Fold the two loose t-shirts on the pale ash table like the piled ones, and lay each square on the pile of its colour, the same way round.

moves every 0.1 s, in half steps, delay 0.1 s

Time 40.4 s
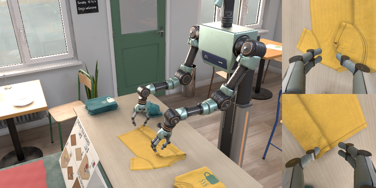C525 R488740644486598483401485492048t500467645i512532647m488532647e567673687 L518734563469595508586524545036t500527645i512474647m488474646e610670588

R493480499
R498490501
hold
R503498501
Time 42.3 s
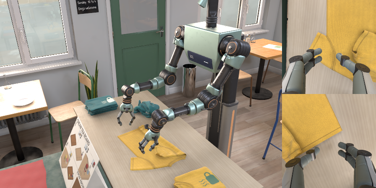C525 R458737638489598483402487487048t500467645i512532647m488532647e534673686 L495734560469595506583524551036t500527645i512474647m488474646e586670590

R509494500500500500500 B543469519
B534475516
B522484510
B511492505
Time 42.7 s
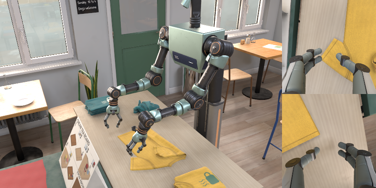C525 R440737633491598482402487482048t500467645i512532647m488532647e515673685 L481734557469595504580524555036t500527645i512474647m488474646e571671592

hold
hold
R504494500
hold
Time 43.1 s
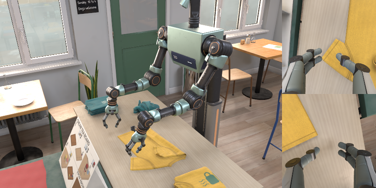C525 R441736632490598482403487482048t500467645i512532647m488532647e514673685 L482734556468595504580525555036t500527645i512474647m488474646e570671592

hold
hold
hold
hold
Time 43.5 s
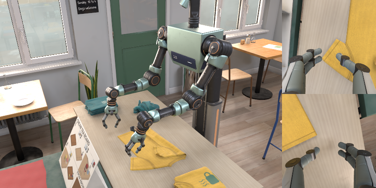C525 R440737632491598482402487482048t500467645i512532647m488532647e514673684 L481734556468595504580524555036t500527645i512474647m488474646e570670591

hold
hold
B501501500
B507506502
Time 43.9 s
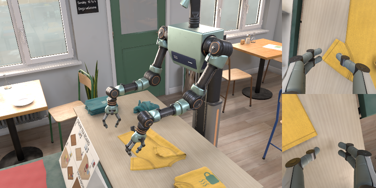C525 R440737632490598482403487482048t500467645i512532647m488532647e514673684 L481734556468595504580524555036t500527645i512474647m488474646e570670591

B512511504
B511511504
hold
hold
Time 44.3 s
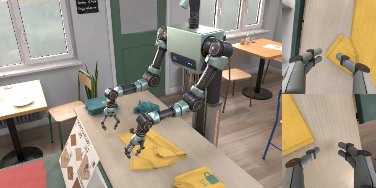C525 R439737625491598483403487481048t500467645i512532647m488532647e512673678 L480735549468595505580524556036t500527645i512474647m488474646e569670586

hold
hold
hold
hold
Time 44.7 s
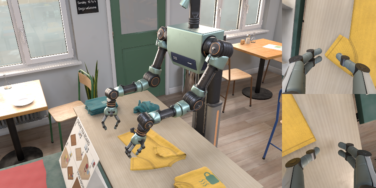C525 R440737627490598482403487481048t500467645i512532647m488532647e513673679 L481734552468595504580525555036t500527645i512474647m488474646e569671587

hold
hold
hold
hold
